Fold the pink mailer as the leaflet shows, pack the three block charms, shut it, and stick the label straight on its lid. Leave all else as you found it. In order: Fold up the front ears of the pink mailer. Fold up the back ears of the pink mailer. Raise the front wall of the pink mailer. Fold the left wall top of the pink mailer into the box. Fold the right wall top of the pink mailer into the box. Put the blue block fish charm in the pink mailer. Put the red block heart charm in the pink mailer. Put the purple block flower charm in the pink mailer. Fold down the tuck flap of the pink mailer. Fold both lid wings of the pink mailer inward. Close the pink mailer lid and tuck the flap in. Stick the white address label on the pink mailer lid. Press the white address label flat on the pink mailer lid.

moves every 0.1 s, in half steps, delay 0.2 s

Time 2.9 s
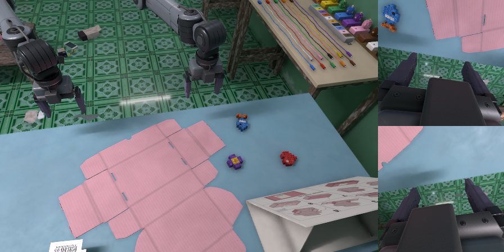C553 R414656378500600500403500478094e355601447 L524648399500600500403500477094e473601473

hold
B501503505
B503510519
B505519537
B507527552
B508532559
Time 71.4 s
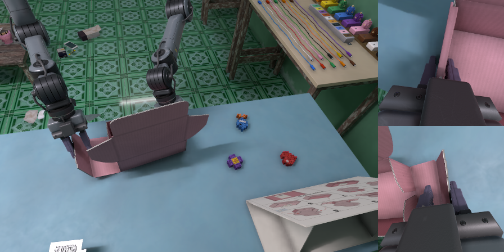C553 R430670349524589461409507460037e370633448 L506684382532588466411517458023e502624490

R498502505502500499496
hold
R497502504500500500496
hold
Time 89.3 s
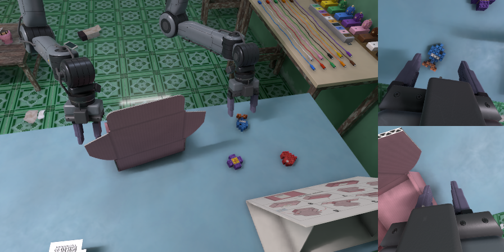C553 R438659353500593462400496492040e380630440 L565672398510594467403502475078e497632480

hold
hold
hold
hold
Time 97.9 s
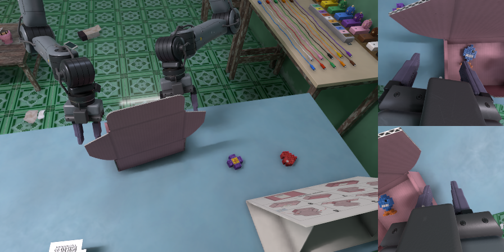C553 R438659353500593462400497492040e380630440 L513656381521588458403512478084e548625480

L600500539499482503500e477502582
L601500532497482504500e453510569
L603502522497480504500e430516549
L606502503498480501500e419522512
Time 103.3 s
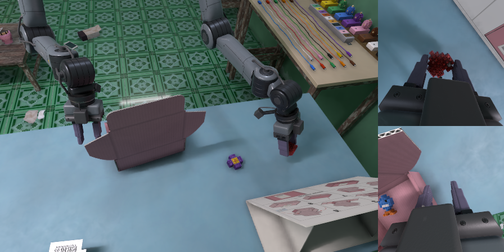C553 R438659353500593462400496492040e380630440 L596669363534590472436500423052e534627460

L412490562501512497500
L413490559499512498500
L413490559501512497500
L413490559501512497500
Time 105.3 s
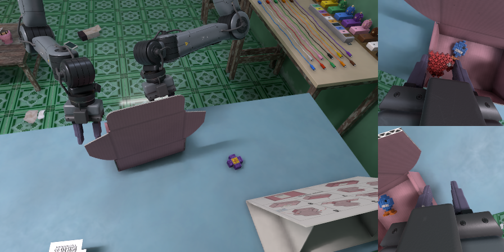C553 R438659353500593462400496492040e380630440 L490661380526588460410508458052e546620453

L422554480507502510500
L447574487511500515500
L475584494511500515500
L493574499509500514500
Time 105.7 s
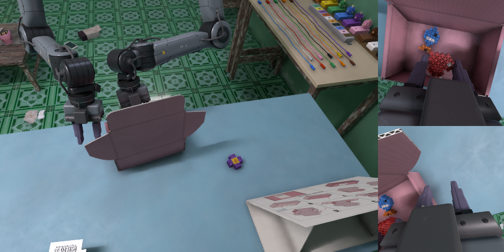C553 R438659353499593462400496492040e380630440 L471670375521591463408505461052e529625451

L502554499507500510500
L503530501
hold
hold
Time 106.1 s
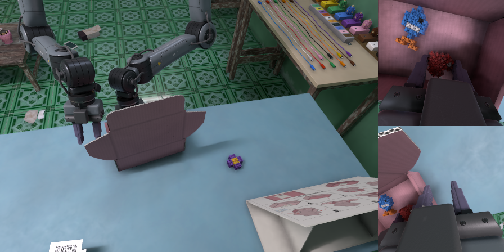C553 R438659353500593462400496492040e380630440 L469684375513595470408500461052e522629458

hold
L502500499501500502511
hold
hold
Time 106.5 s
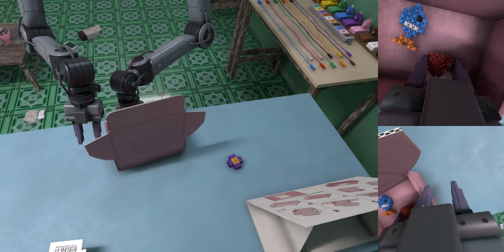C553 R438659353500593462400496492040e380630440 L469684375513594470408500461052e522629459

hold
hold
hold
L500494500499500498500
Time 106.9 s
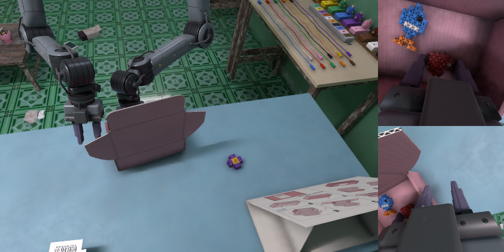C553 R438659353500593462400496492040e380630440 L469684375512595470408500461063e521629459

L500468500494500496500
L504440500490500494522
L515420504489500490500
L532414507486500489500
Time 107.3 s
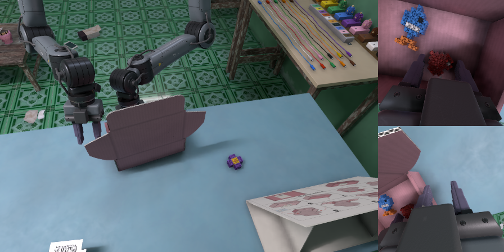C553 R438659353500593462400496492040e380630440 L469679375514593467408500461063e526628456

L558430515489500492500
L581452521495500494500
L593476524
L600492523
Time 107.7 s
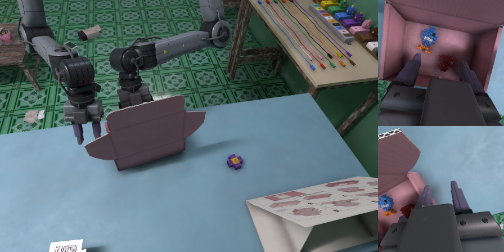C553 R438659353500593462400496492040e380630440 L476664376520589459408503461085e538623452

L601500525
L601502525500498500500
L600502523501498502500
L599500522
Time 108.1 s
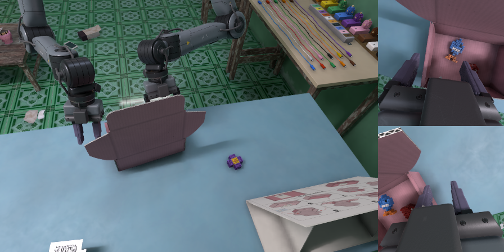C553 R438659353500593462400497492040e380630440 L500661383521589459408504461085e552622471

L597500522
L598500515500500500500
L601504498503498501500
L597510480
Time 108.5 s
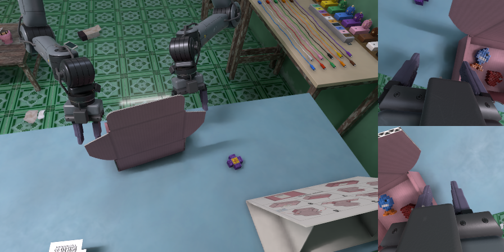C553 R438659353500593462400497492040e380630440 L522661388520589460408503461085e543626494

L583514452503498501500
L568516428504498503500
L552516409504500503500
L540516403504500503500
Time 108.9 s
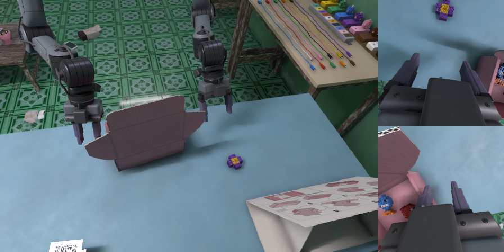C553 R438659353500593462400496492040e380630440 L543663382519591462408502460085e521632488

L534520404506498504500
L530524408507500506500
L523532427507500506500
L513536454507500506500
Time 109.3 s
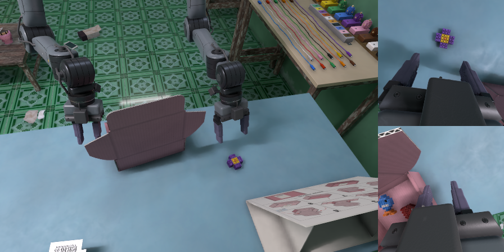C553 R438659353500593462400496492040e380630440 L552668362516593467409502460085e521631464

L503526479504500505500
L499508494
hold
hold
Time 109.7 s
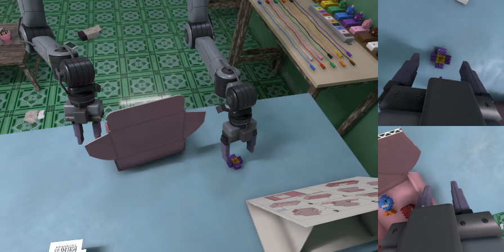C553 R438659353500593462400496492040e380630440 L555674354513595470409500460085e521628456

hold
hold
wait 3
L499526498500500500497
L499550498
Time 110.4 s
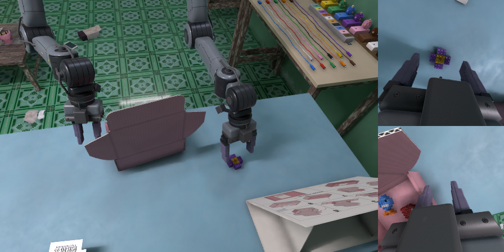C553 R438659353500593462400496492040e380630440 L555674354513595470409500460085e521628456

L499554498499500498500
L502542499
L502524499
L500508500500500500497
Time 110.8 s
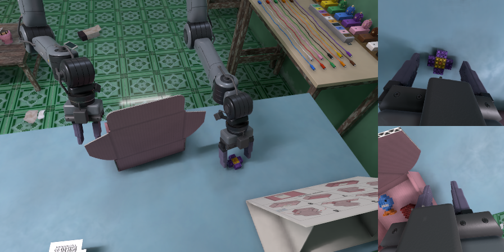C553 R438659353500593462400496492040e380630440 L555684353514594470409500460082e520628456

hold
L500498500500500500497
hold
L500500500500500500497
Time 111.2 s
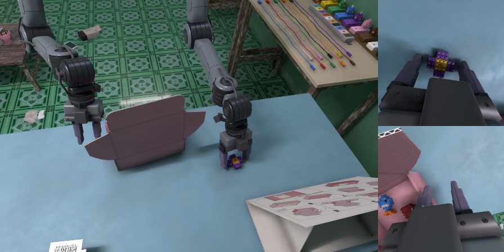C553 R438659353500593462400496492040e380630440 L555685353514594470409500460076e520628456

L500500500
L500500500500500500497
hold
L500500500500500500497
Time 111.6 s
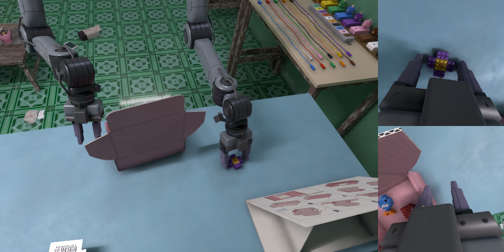C553 R438659353500593462400496492040e380630440 L555685353514594470409500460070e520628456

hold
L500500500500500500497
hold
L500500500500500500497
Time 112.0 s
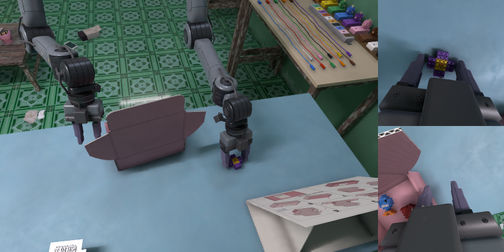C553 R438659353500593462400496492040e380630440 L555685353514594470409500460064e520628456

hold
L500500500500500500497
hold
L500500500500500500497
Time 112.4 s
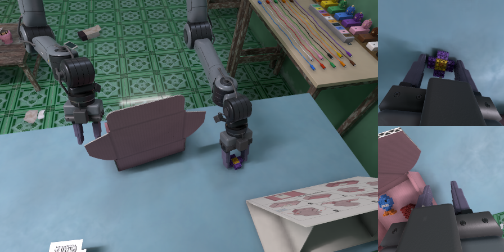C553 R438659353500593462400496492040e380630440 L555685353514594470409500460058e520628456

hold
L500500500500500500497
hold
L500500500500500500497
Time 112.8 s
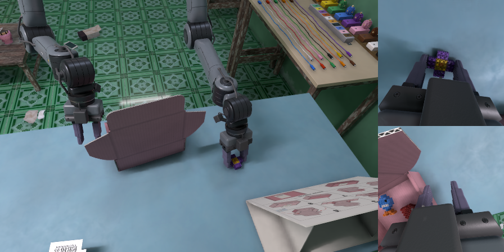C553 R438659353500593462400496492040e380630440 L555685353514594470409500460052e520628456

hold
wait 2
L497468504494500496500
L495436509489500492500
L487424533489500490500
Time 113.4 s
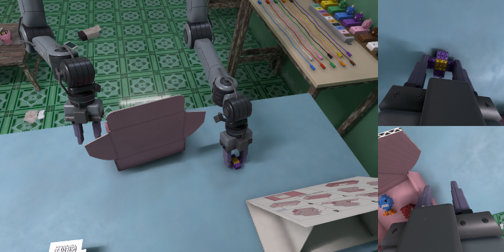C553 R438659353500593462400496492040e380630440 L555685353514594470409500460051e520629457

L478426557489502490500
L468446577489504492500
L463464591493506494500
L459476595496506495500
